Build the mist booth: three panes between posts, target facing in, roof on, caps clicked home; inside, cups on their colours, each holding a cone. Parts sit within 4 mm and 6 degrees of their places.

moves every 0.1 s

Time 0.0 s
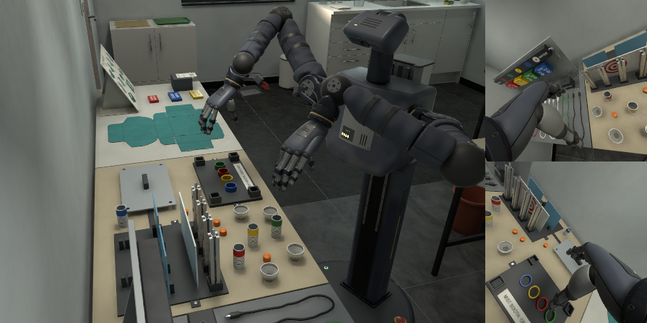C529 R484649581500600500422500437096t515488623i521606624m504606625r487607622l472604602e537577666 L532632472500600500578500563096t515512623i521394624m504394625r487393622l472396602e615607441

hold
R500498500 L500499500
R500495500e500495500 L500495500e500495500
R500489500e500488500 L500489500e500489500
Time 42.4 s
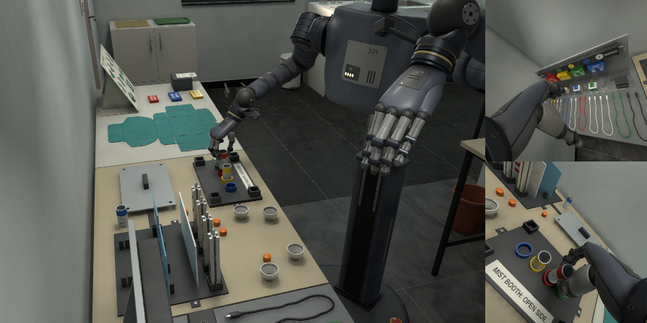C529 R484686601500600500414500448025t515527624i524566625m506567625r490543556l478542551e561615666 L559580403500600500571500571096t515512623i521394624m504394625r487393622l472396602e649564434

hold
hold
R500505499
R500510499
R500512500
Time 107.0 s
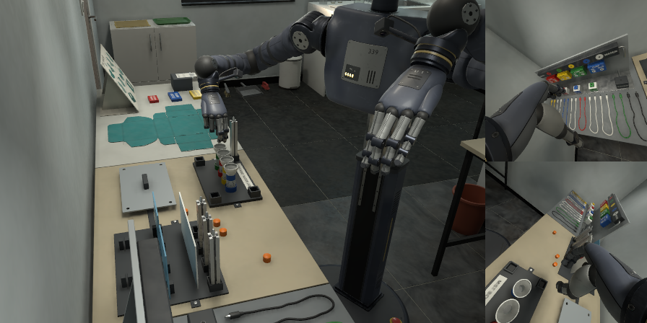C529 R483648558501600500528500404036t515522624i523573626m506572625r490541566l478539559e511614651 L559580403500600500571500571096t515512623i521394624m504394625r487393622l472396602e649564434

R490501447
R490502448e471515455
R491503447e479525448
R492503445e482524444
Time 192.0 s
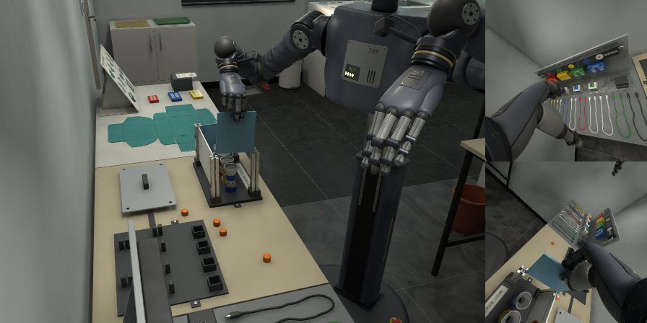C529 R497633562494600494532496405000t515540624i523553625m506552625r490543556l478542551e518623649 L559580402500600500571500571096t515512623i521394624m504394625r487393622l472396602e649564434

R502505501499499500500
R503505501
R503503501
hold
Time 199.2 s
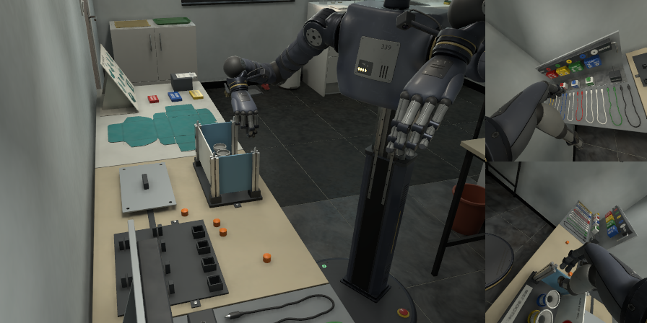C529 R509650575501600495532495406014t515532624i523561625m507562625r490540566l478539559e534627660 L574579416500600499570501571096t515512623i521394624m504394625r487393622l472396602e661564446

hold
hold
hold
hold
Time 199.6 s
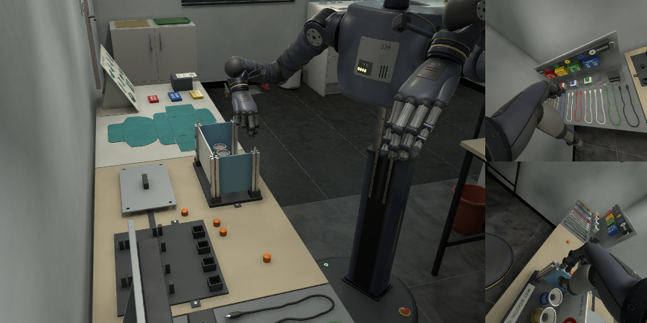C529 R508651574502600496531495405014t515532624i523561625m507562625r490540566l478539559e538627663 L571581415501600500571499570096t515512623i521394624m504394625r487393622l472396602e662564447

hold
hold
hold
hold
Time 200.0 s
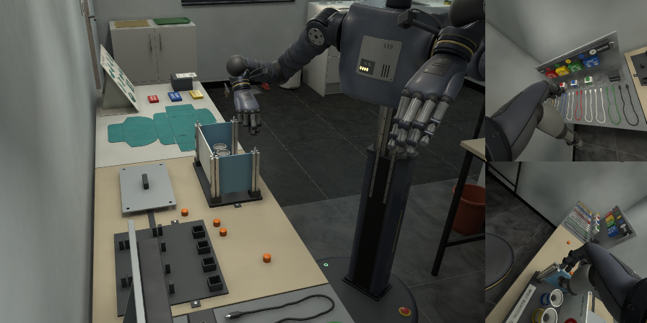C529 R509650575501600495532495405014t515532624i523561625m507562625r490540566l478539559e537627662 L574579417500600499571500571096t515512623i521394624m504394625r487393622l472396602e663564448

hold
hold
R496497501500503500500t500495500i500506500m500505500
R489495502500506500500t500493500i500508500m500507500
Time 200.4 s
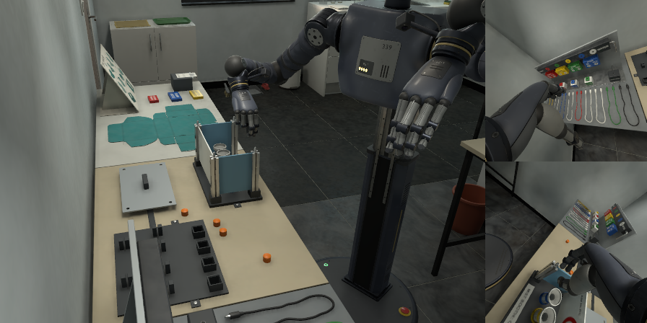C529 R507650575502600495529495404019t515530624i523564625m507564625r490540566l478539559e537627662 L573580416500600500571500571096t515512623i521394624m504394625r487393622l472396602e662564447

R478498502500511500500
R469502501500515500500
R463504501501517500500
R462505501501518501500
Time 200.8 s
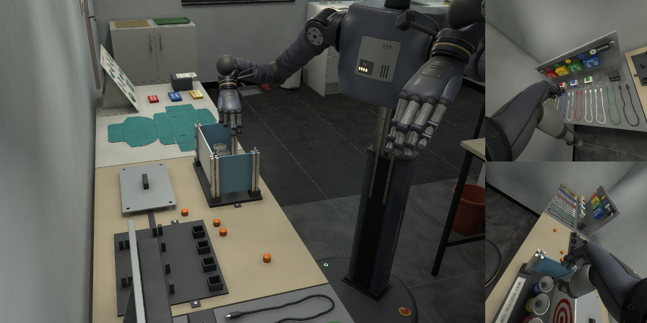C529 R493651575501600496507496400028t515525624i523569625m507568625r490540566l478539559e535628661 L573580416500600500571500571096t515512623i521394624m504394625r487393622l472396602e663564448

R462506502501519501500
R463508502500519500500
R462509502500519500500
R462509501501519501500
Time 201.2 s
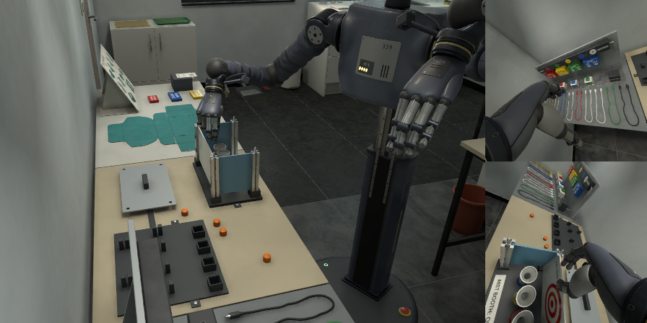C529 R477654576500600497478497403028t515525624i523569625m507568625r490540566l478539559e532629657 L573580416500600500571500571096t515512623i521394624m504394625r487393622l472396602e663564448

R462510501501519501500
R462511501501519500500
R462511502501519500500
R462511502500519501500e492508482
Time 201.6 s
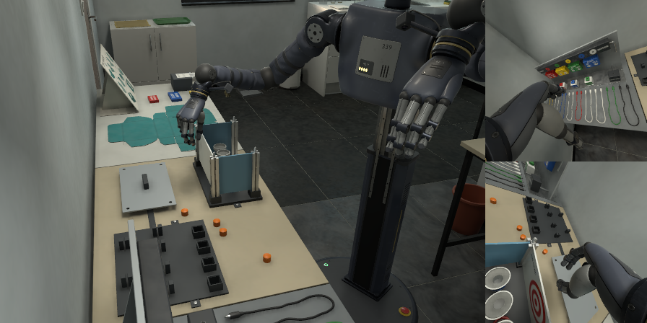C529 R459659577500600498451498413028t515525624i523569625m507568625r490540566l478539559e527630651 L573580416500600500571500571096t515512623i521394624m504394625r487393622l472396602e663564448

R462513502500519501500
R462515501501519500500
R462515501501519500500
R462516501500519501500
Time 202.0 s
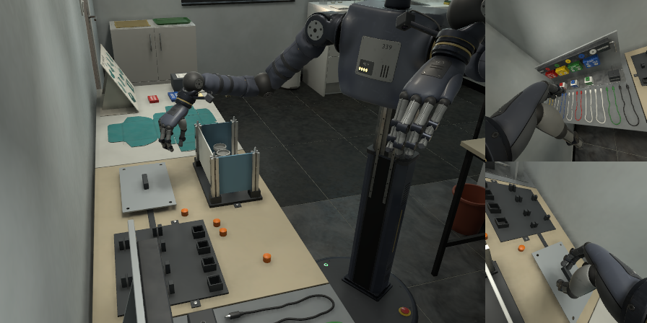C529 R443666577500600499428499431028t515525624i523569625m507568625r490540566l478539559e523633642 L573580416500600500571500571096t515512623i521394624m504394625r487393622l472396602e663564448

R462518501500519501500
R462520501501519500500
R462524501501519500500
R463527501501518500500
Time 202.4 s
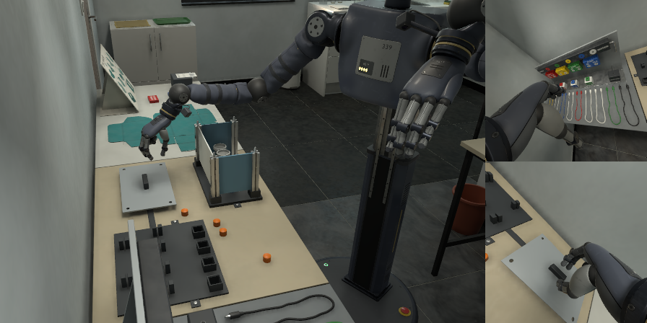C529 R426675578500600500411500454028t515525624i523569625m507568625r490540566l478539559e517634630 L573580416500600500571500571096t515512623i521394624m504394625r487393622l472396602e663564448

R465532501500517500500
R469536501500515501500
R481533501501510501500
R493526500
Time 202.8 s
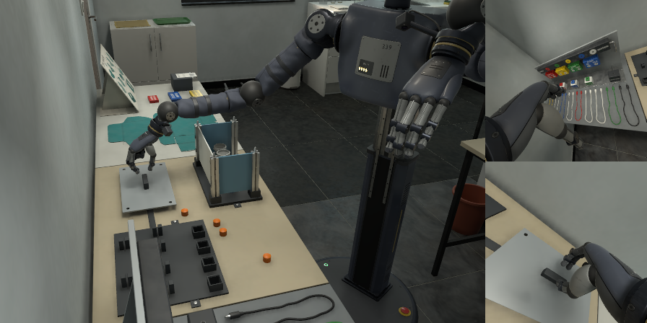C529 R415690578501600500404501471028t515525624i523569625m507568625r490540566l478539559e511633616 L573580416500600500571500571096t515512623i521394624m504394625r487393622l472396602e663564448

R498515500500501501500
R500505500
R500501501
hold
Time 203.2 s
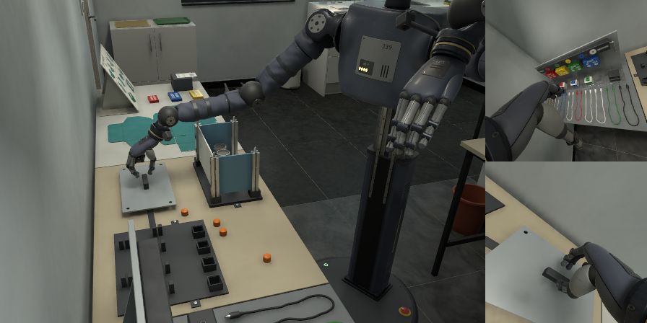C529 R414692578500600500404500472028t515525624i523569625m507568625r490540566l478539559e511633615 L573580416500600500571500571096t515512623i521394624m504394625r487393622l472396602e663564448

R500500500
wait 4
R501500500
hold
hold
hold
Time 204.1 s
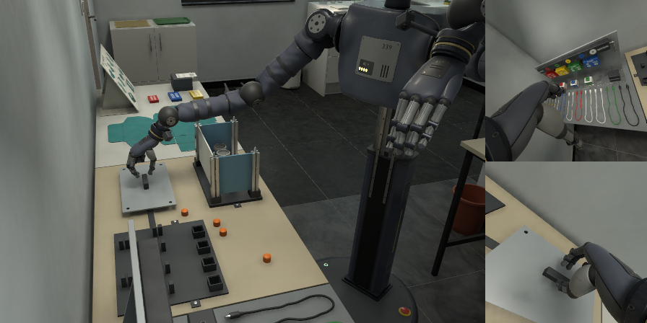C529 R415692578500600500404500472028t515525624i523569625m507568625r490540566l478539559e511633615 L573580416500600500571500571096t515512623i521394624m504394625r487393622l472396602e662564447

R501504501500501500500
R502509502
R502514502
R501517501
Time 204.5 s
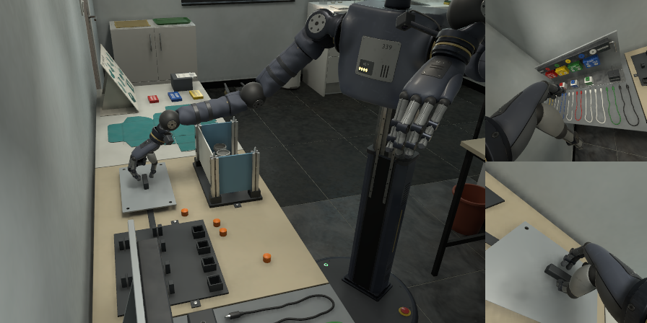C529 R415697579500600500404500472028t515525624i523569625m507568625r490540566l478539559e512633614 L573580416500600500571500571096t515512623i521394624m504394625r487393622l472396602e662564447

R501516500
R500512500
R500506501
hold
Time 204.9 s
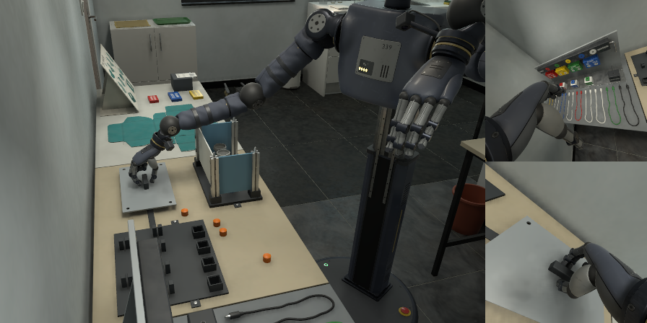C529 R415701579500600500404500472028t515525624i523569625m507568625r490540566l478539559e511633612 L573580416500600500571500571096t515512623i521394624m504394625r487393622l472396602e662564447

hold
R500499500t500503500i500496500m500496500
Rt500504500i500495500m500495500
Ri500495500m500495500
Rt500503501i500495500m500495500
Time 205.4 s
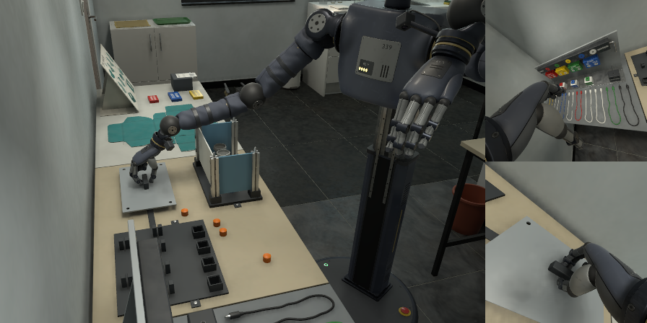C529 R415701579500600500404500472021t515529624i523564625m507564625r490540566l478539559e511633612 L573580416500600500571500571096t515512623i521394624m504394625r487393622l472396602e662564447

Rt500503501i500495500m500495500
Rt500504500i500494500m500499500
Rt500506500i500494500
Rt500507498i500497499m499496498r500500499
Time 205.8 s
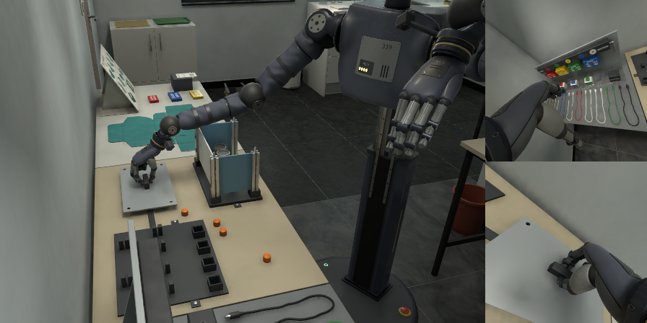C529 R415701579500600500404500472016t515530625i524560626m507562626r490540566l478539559e511633612 L573580416500600500571500571096t515512623i521394624m504394625r487393622l472396602e662564447

Rt501513496i499494497m499493497r500500497l501500498
Rt501518493i498492496m499491496
Rm500492497r500500497l501501497
Rt501518494i498491497m500491497r500500497
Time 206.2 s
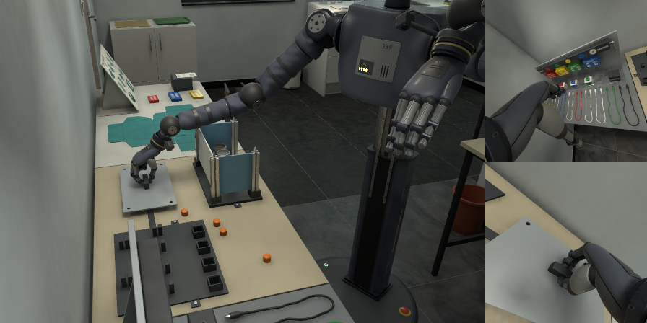C529 R415701579500600500404500472013t515532624i523560625m506560625r490540563l479540556e511633612 L573580416500600500571500571096t515512623i521394624m504394625r487393622l472396602e662564447

Rr500500497l500500498
Rr500500497l500500498
hold
R500498500i499491497r500500497l500501498
R500492500
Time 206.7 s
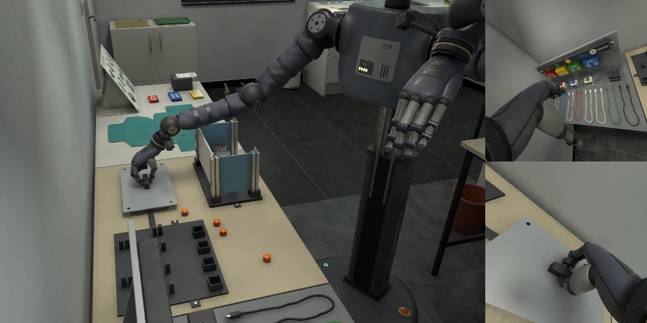C529 R415701579500600500404500472013t515532624i523560625m506560625r491540559l479540554e511633612 L573580416500600500571500571096t515512623i521394624m504394625r487393622l472396602e662564447

R500482500
R500469500r499501498l500501498
R502457501
R506449501
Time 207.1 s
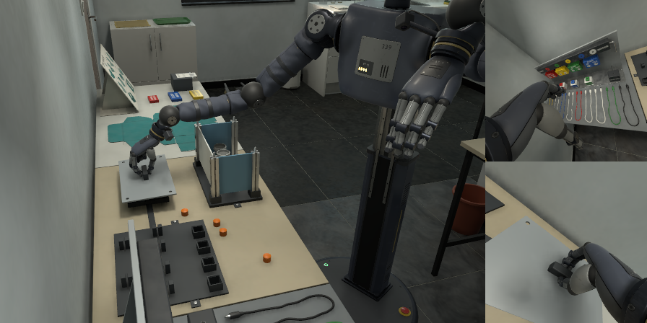C529 R416689579500600500404500472013t515532624i524560625m506560625r490541557l478542552e512634617 L573580416500600500571500571096t515512623i521394624m504394625r487393622l472396602e662564447

R511448502t502518494r500502499
R517450503
R523452505
R530456506
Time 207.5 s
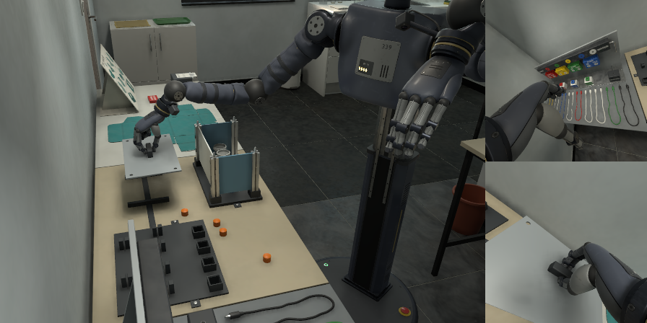C529 R423668580499600500404499472013t516532624i524560625m506560625r490542556l478542551e515634626 L573580416500600500571500571096t515512623i521394624m504394625r487393622l472396602e662564447

R535460508
R540465508
R543469509
R545474509
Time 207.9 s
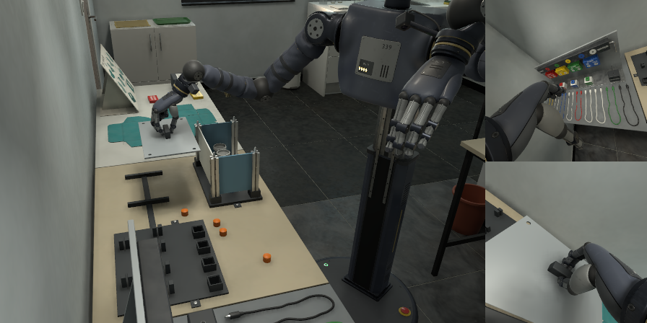C529 R439652584499600500404499473013t516532624i524560625m506560625r490542556l478542551e521635636 L573580416500600500571500571096t515512623i521394624m504394625r487393622l472396602e662564447

R547479509
R550484510
R551488511
R552492511
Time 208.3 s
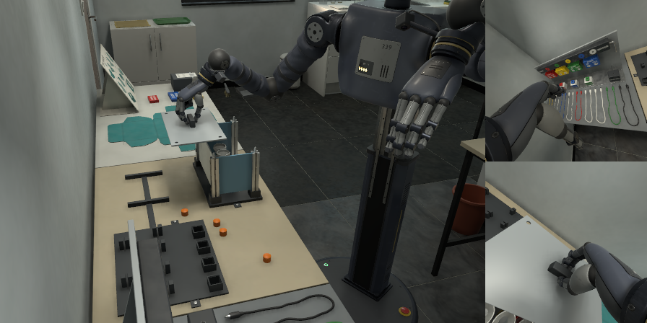C529 R460645588499600500404499472013t516532624i524560625m506560625r490542556l478542551e532638645 L573580416500600500571500571096t515512623i521394624m504394625r487393622l472396602e662564447

R552497510
R549505510
R544511509
R531515506
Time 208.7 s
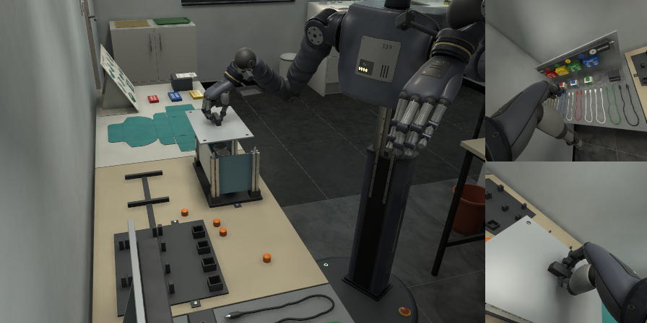C529 R481647593499600500404499473013t516532624i524560625m506560625r490542556l478542551e550642651 L573580416500600500571500571096t515512623i521394624m504394625r487393622l472396602e662564447

R517516503
R506512501
R501505500500500499500
hold
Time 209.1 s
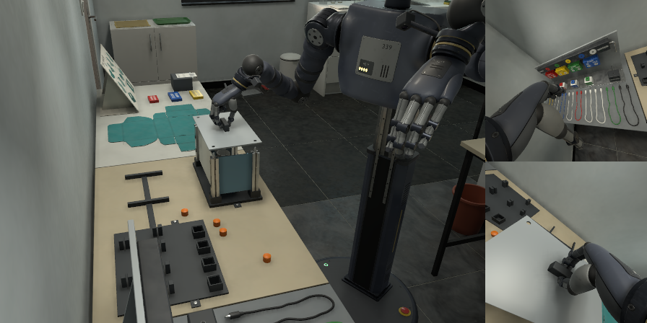C529 R486652594500600500404500473013t516532624i524560625m506560625r490542556l478542551e557642652 L573580416500600500571500571096t515512623i521394624m504394625r487393622l472396602e662564447

hold
hold
R501501500501500501500
R501503500501500502500
